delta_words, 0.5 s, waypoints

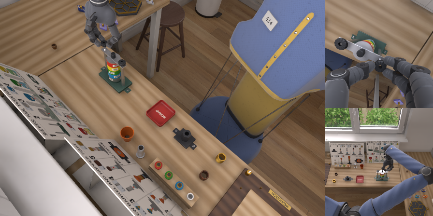R -152 688 701, 1 100 0, -93 0 37, 17, tips 0 -20 177, 15 20 178, -15 20 178. Base. Camera 1621, 9 85 51, 99 -11 0

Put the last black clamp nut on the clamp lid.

R down 11 near 4 tipaway 0 close 14t500506498i500496499m500492497 B500501500
